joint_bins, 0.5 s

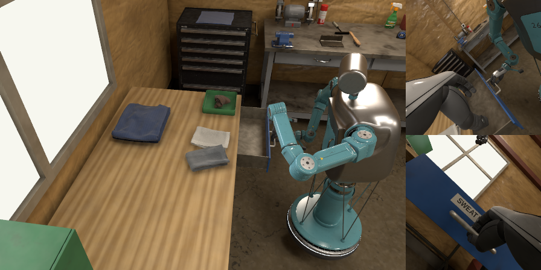R joints 12 50 -72 115 -80 -71 114, 402 -205 710, 76 1 -65, 65 1 76, 0, tips 15 48 120, 21 55 124, 4 51 123. L joints 95 37 -65 109 103 -72 -17, 452 44 1003, 0 -8 -100, -2 100 -8, 59, tips 15 -10 124, 21 -84 125, 4 -84 125. Torso joints 212. Base. Camera 631 1323 1979, 11 -76 -64, -99 -15 1

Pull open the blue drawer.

123 130 126 130 123 124 129 0 128 128 128 128 128 128 128 128 128 128 128 128 128 128 128 128 158 128 128 128 128 128 128 128 128 128 128 128 128 128
